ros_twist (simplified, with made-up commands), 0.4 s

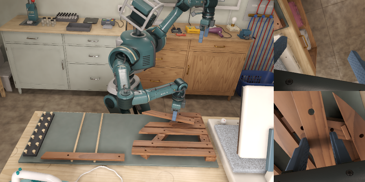R 424 -252 97, -1 0 -100, -25 97 0, 38. L 414 117 451, 1 0 -100, 0 100 0, 110. Base. Camera 708 -1306 952, -38 75 -55, 87 48 5

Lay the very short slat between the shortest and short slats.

right_twist: {linear: {x: 0.084, y: 0.102, z: -0.031}, angular: {x: -0.01, y: 0.00, z: 0.55}}
right_gripper: {position: 0.036}
left_twist: {linear: {x: 0.000, y: 0.000, z: 0.000}, angular: {x: 0.00, y: 0.00, z: 0.00}}
left_gripper: {position: 0.110}
cmd_vel: {linear: {x: 0.000, y: 0.000}, angular: {z: 0.000}}
